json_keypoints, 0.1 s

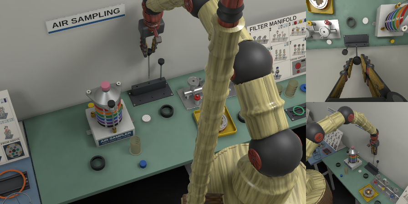R 749 311 269, 17 6 -98, -33 94 0, 26. Base. Camera -508 321 1500, 62 -1 -78, -2 -100 1
{"arm": {"points": [729.1, 303.4, 387.5, 756.8, 289.3, 269.3, 741.3, 332.9, 269.6]}, "base": [0.0, 0.0, 0.000]}

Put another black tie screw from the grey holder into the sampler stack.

{"arm": {"points": [720.5, 314.9, 411.5, 747.1, 304.6, 293.4, 734.3, 340.8, 293.6]}}
